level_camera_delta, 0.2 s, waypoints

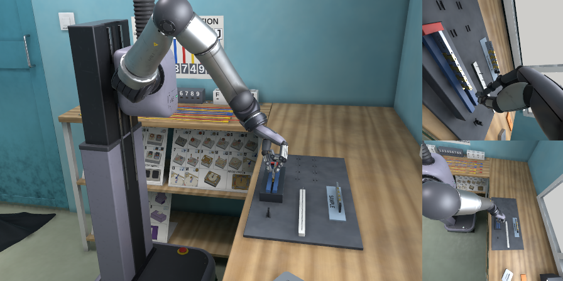R 153 451 937, -10 91 -41, 97 0 -22, 0, tips 17 30 105, 18 47 105, 6 37 63, -8 34 56. Base. Camera 537, -1 37 93, 100 3 0

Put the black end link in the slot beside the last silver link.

R500509500500500500500t500500500i500500500m500500500r501500500 B500500500
